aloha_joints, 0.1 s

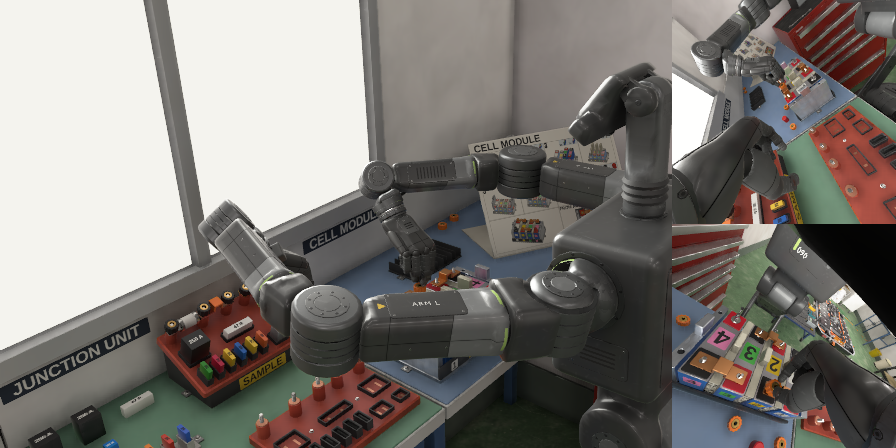R joints 94 -1 -88 53 125 -109 -113, 442 33 995, -2 1 -100, -99 13 2, 1, tips 15 35 125, 16 58 125, 6 44 75, -10 41 66, -22 39 59. L joints 103 59 -91 74 128 -88 -72, 487 333 1054, 0 0 -100, -1 100 0, 24, tips 15 -19 124, 15 -74 126, 6 -43 74, -10 -40 66, -22 -39 59. Torso joints 288. Base. Camera -412 1020 1724, 68 -61 -41, -69 -72 -8
[1.805, 1.026, -1.593, 1.287, 2.241, -1.543, -1.257, 0.25, 0.015, -0.019, 0.124, 0.015, -0.074, 0.126, 0.006, -0.043, 0.074, -0.010, -0.040, 0.066, -0.022, -0.039, 0.059, 1.646, -0.009, -1.543, 0.916, 2.185, -1.902, -1.972, 0.01, 0.015, 0.035, 0.125, 0.016, 0.058, 0.125, 0.006, 0.044, 0.075, -0.010, 0.041, 0.066, -0.022, 0.039, 0.059, 0.288, 0.000, 0.000, 0.000]

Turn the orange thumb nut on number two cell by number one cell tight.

[1.806, 1.025, -1.593, 1.289, 2.241, -1.543, -1.254, 0.26, 0.015, -0.018, 0.125, 0.015, -0.074, 0.126, 0.006, -0.043, 0.073, -0.010, -0.040, 0.066, -0.021, -0.039, 0.059, 1.654, -0.033, -1.555, 0.891, 2.168, -1.942, -2.040, 0.01, 0.015, 0.036, 0.124, 0.016, 0.058, 0.126, 0.006, 0.044, 0.075, -0.010, 0.041, 0.066, -0.022, 0.039, 0.059, 0.288, 0.000, 0.000, 0.000]
